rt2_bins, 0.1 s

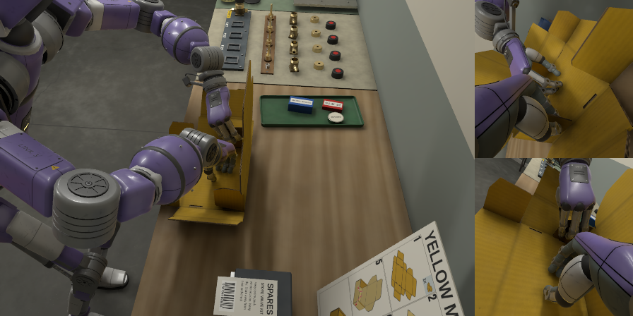R 494 1 17, 1 2 -100, 35 94 2, 23, tips 15 30 123, 21 68 125, 4 69 125, -12 70 122. L 517 116 31, 44 -11 -89, -1 99 -13, 0, tips 13 -38 124, 20 -50 126, 4 -53 124, -13 -54 121. Base. Camera 603 -723 813, -5 70 -71, 100 9 1

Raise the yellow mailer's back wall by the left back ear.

0 128 128 140 128 128 128 143 128 127 128 128 128 128 128 128 128 128 128 128 128 129 126 128 128 128 255 129 128 128 127 129 128 128 129 128 128 128 128 128 128 128
